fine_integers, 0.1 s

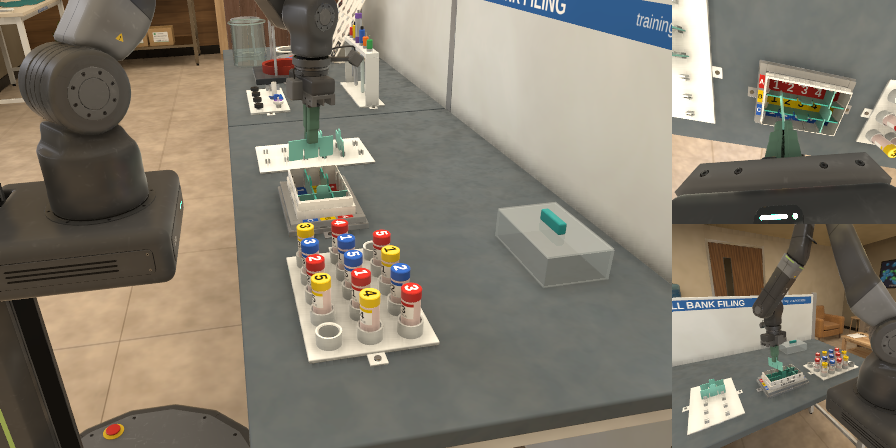R 421 192 138, -5 0 -100, 28 -96 -2, 1. Base. Camera 288 -889 502, 14 88 -46, 98 -18 -3
42120,19186,13844,-31013,-4385,823,141,0,0,0

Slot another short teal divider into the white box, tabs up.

42686,15228,13789,-31337,-1389,942,42,5,-13,-1
